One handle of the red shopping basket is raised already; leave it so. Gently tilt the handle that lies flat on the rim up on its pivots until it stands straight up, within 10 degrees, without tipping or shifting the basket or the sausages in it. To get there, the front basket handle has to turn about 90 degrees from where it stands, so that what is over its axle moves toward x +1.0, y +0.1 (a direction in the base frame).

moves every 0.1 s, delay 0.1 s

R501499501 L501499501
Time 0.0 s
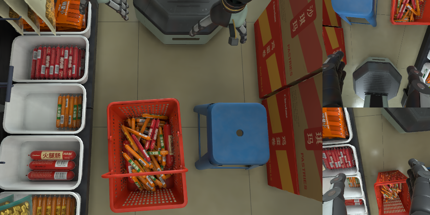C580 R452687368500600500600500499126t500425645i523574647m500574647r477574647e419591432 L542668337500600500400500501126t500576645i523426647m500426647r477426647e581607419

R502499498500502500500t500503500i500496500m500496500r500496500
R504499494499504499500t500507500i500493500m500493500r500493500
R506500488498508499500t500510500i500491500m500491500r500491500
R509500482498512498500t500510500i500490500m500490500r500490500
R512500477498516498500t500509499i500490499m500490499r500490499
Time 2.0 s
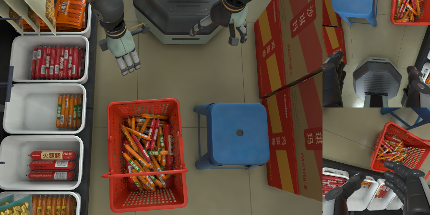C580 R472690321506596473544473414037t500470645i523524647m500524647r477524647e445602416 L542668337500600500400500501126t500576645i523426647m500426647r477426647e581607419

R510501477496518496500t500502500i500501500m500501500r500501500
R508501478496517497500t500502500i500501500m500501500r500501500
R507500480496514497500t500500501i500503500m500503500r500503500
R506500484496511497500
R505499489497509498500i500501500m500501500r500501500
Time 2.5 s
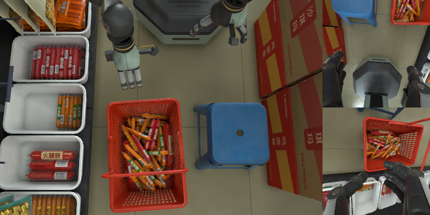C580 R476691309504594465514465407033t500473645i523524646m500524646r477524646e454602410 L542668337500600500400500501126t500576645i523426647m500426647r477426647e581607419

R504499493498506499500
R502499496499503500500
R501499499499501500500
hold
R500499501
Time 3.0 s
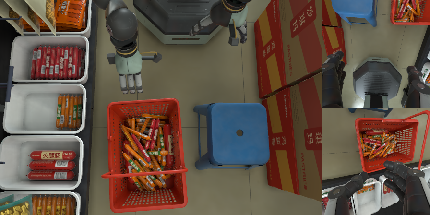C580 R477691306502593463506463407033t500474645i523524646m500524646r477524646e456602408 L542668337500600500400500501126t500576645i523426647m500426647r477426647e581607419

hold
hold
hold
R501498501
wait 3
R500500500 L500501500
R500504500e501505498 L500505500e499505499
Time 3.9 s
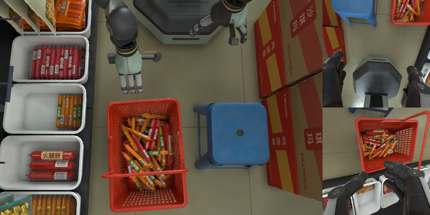C580 R477691306502593463506463407033t500474645i523524646m500524646r477524646e456602408 L542668337500600500400500501126t500576645i523426647m500426647r477426647e581607419

R501509501e501511499 L500510501e499511499
R500515501e501517499 L501515501e500517500
R500519500e501519498 L501519500e500520499
R501524500e502520497 L501524500e499521499
R501524501e502520497 L500525501e499521499
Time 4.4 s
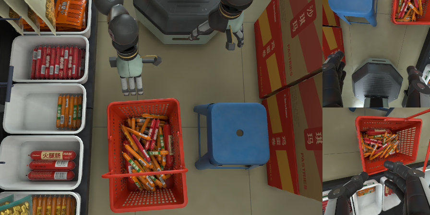C580 R477699306503593463506463407033t500474645i523524646m500524646r477524646e457609408 L542676337500600500400500501126t500576645i523426647m500426647r477426647e581613419

R500523501e501520497 L500523501e499521499
R499521501e501521498 L500521501e500521499
R500519501e501520499 L500520501e500521499
R501518501e501520499 L501519501e500520499
R500519501e501519498 L501519501e499520499
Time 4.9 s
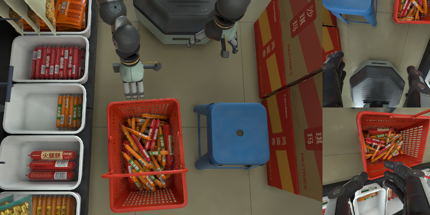C580 R477712306503593463506463407033t500474645i523524646m500524646r477524646e457620408 L542689337500600500400500501126t500576645i523426647m500426647r477426647e581625418

R500519501e501519498 L501519500e499520499
R500520500e501520498 L500520500e499520499
R500518500e500520498 L500519501e499521499
R500518500e500520499 L500519501e500520499
R500519501e501520499 L500520501e500520499
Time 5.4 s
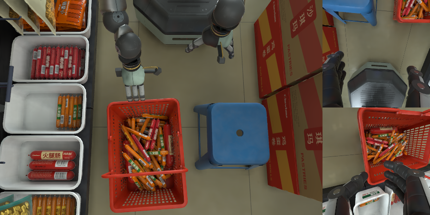C580 R477723306503593463506463407033t500474645i523524646m500524646r477524646e457631407 L542700337500600500400500501126t500576645i523426647m500426647r477426647e581636418

R501520501e501520498 L501520500e500520499
R501519501e501520499 L501519500e499521499
R500519500e501520499 L500519500e499520499
R500519501e501520499 L500519501e499520499
R500519500e500520498 L500519501e500520500
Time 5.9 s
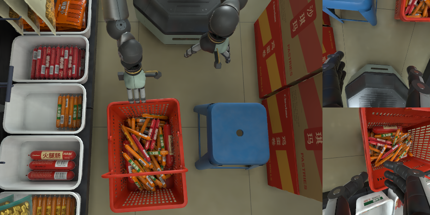C580 R477734306503593463506463407033t500474645i523524646m500524646r477524646e457642408 L542711337500600500400500501126t500576645i523426647m500426647r477426647e581647418

R500518500e500520499 L500519501e500521500
R500517500e500521500 L501518501e500521499
R500514501e499521501 L501514500e500521500
R500508501e499514501 L500508500e499514499
R500503501e500505499 L500503500e499506499
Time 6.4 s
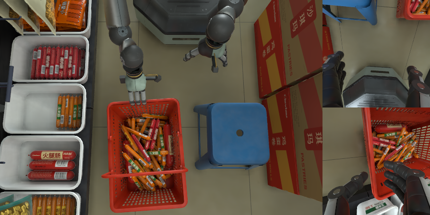C580 R477743306502593463506463407033t500474645i523524646m500524646r477524646e457653408 L542720337500600500400500501126t500576645i523426647m500426647r477426647e581658419

R501500500
hold
hold
hold
R505506501
R509513501500501500500
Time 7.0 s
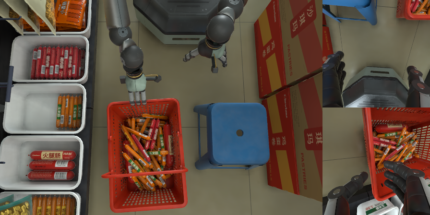C580 R477744306502593463506463407033t500474645i523524646m500524646r477524646e456655408 L542721337500600500400500501126t500576645i523426647m500426647r477426647e581659418

R508518499
R505519497
R503515496
R501511497
R500507497
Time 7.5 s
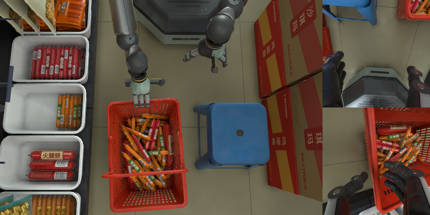C580 R481753305502593463505463407033t500474645i523524646m500524646r477524646e462653402 L542721337500600500400500501126t500576645i523426647m500426647r477426647e581659418

R501504499
hold
hold
Rt500502500i500499500m500499500r500499500
Rt500505500i500496500m500496500r500496500
hold
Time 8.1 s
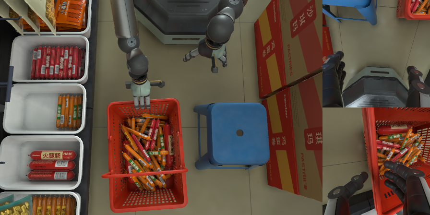C580 R481755304502593463505463407033t500474645i523524646m500524646r477524646e463652400 L542721337500600500400500501126t500576645i523426647m500426647r477426647e581659419

Rt500505500i500496500m500496500r500496500
Rt500505500i500496500m500496500r500496500
Rt500505500i500496500m500496500r500496500
Rt500505500i500496500m500496500r500496500
Rt500505500i500496500m500496500r500496500
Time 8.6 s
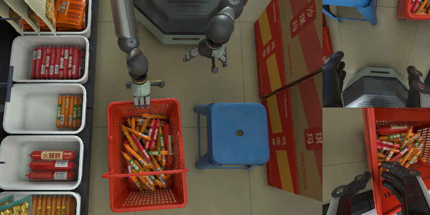C580 R481755304502593463505463407020t500481645i523518646m500518646r477518646e463652400 L542721337500600500400500501126t500576645i523426647m500426647r477426647e581659419

Rt500505500i500496500m500496500r500496500
Rt500499500i500496500m500496500r500496500
Ri500496500m500496500r500496500
Ri500496500m500496500r500495500
Ri500495500m500495500r500495500
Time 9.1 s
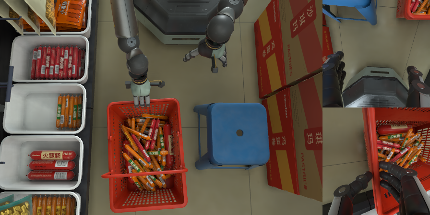C580 R481755304502593463505463407013t500483645i523513646m500513646r477513647e463652400 L542721337500600500400500501126t500576645i523426647m500426647r477426647e581659419

Rt500502500i500500499m500500499r500499500
Rt500506498i500500499m500499499r500499499
Rt500507498i500499499m500499499
Rm500498499r500498498
R500495500499500500500i500497499m500497499r500497498
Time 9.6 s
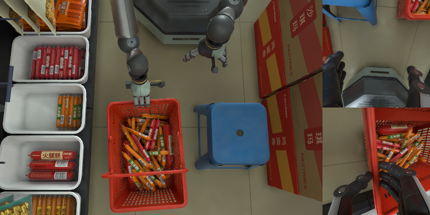C580 R481755304502593463505463407011t500483645i523512646m500512646r477512647e463652399 L542721337500600500400500501126t500576645i523426647m500426647r477426647e581659418

R500490500498500500500r500496499
R500484499496500500500
R500478498495500500500
R501473496494500500500t500503499
R501467492493500500500i500497499m500497499
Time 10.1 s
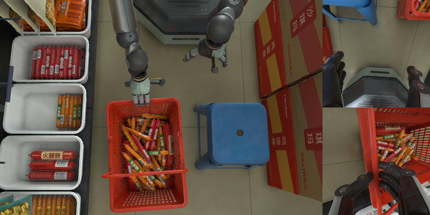C580 R481747303502590457505457410007t500487644i523511646m500511646r477511646e460654405 L542721337500600500400500501126t500576645i523426647m500426647r477426647e581659419

R501462486491500499500
R501461481490500499500r500497499
R502461474489500499500
R503464469489500500500
R503469465489500500500t500502499r500498499
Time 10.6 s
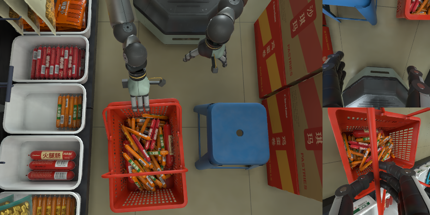C580 R481728292503582443504443418005t500488644i523510646m500511646r477510646e456655409 L542721337500600500400500501126t500576645i523426647m500426647r477426647e581660418

R503473462489500499500
R502480462490500499500i500498500m500498500
R502485464491500500500
R502490469492500500500
R502493475493500500500t500503499
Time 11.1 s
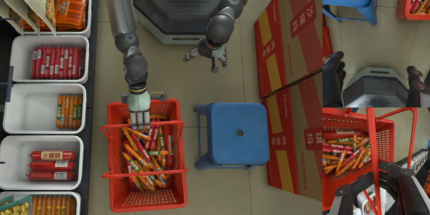C580 R483718272504571430504430429005t500487644i523510646m500510646r477510646e459651399 L542721337500600500400500501126t500576645i523426647m500426647r477426647e581659419

R501496483495500500500
R501497489497500500500
hold
hold
R500498500
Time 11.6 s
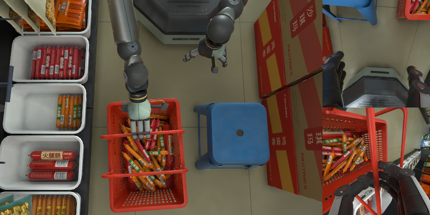C580 R483718265504567426504426433005t500487644i523510646m500510646r477510646e462647392 L542721337500600500400500501126t500576645i523426647m500426647r477426647e581660419

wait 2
Rt500503499r500499500
Rt500501500i500499500m500499500
Rt500499500i500501500m500501500r500501500
hold
Rt500499500i500502500m500502500r500502500
Rt500499500
Rt500497500i500504500m500504500r500503500
Rt500492500i500509500m500509500r500508500
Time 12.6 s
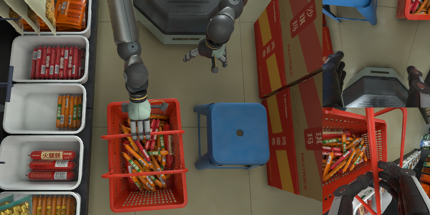C580 R483717265504567425504425434009t500485644i523511646m500511647r477512646e462647391 L542721337500600500400500501126t500576645i523426647m500426647r477426647e581659419

Rt500491500i500510500m500510500r500509500
Rt500494500
Rr500504500
hold
Rt500498500i500502500m500502500r500503500
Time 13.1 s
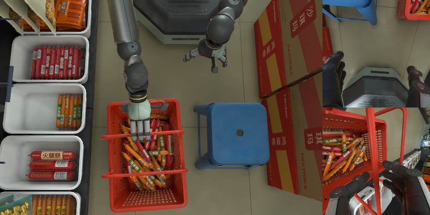C580 R483717265504567425504425434027t500477644i523521647m500522647r477521646e462647392 L542721337500600500400500501126t500576645i523426647m500426647r477426647e581659419

R500496504t500495500i500505500m500505500r500506500
R500492508t500491500i500509500m500508500r500509500
R499486515t500489500i500511500m500511500r500511500
R499481521t500488500i500512500m500512500r500511500
R499475527t500488500i500511500m500512500r500511500e478511529
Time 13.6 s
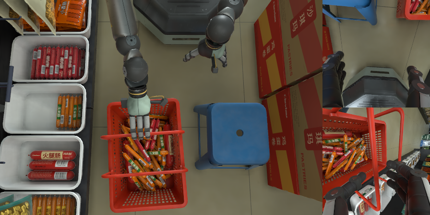C580 R483713270504567426504425434045t500468644i523531647m500531647r477531646e460649396 L542721337500600500400500501126t500576645i523426647m500426647r477426647e581659419

R499471531i500508500r500508500
R499469534
R499470534
R499474529
R499479523
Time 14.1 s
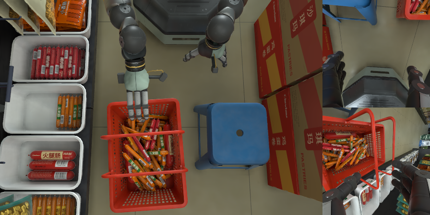C580 R482698287504566425504425434065t500458645i523541647m500541647r477540646e449655413 L542721337500600500400500501126t500576645i523426647m500426647r477426647e581660419

R499485516
R500490510
R500494505
hold
hold
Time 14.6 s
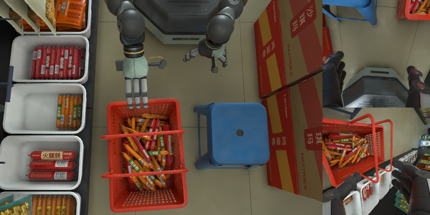C580 R481692293504567425504425434065t500458644i523541647m500541647r477541646e445656420 L542721337500600500400500501126t500576645i523426647m500426647r477426647e581660418

hold
hold
hold
hold
hold
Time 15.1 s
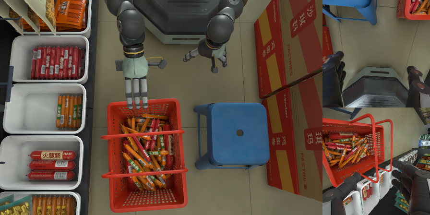C580 R481692293504567425504425434065t500458644i523541647m500541647r477541646e445656420 L542721337500600500400500501126t500576645i523426647m500426647r477426647e581660418

hold
hold
hold
hold
hold
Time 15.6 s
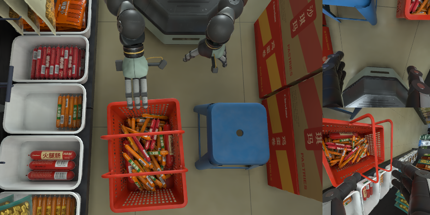C580 R481692293504567425504425434065t500458644i523541647m500541647r477541646e445656420 L542721337500600500400500501126t500576645i523426647m500426647r477426647e581660418

done
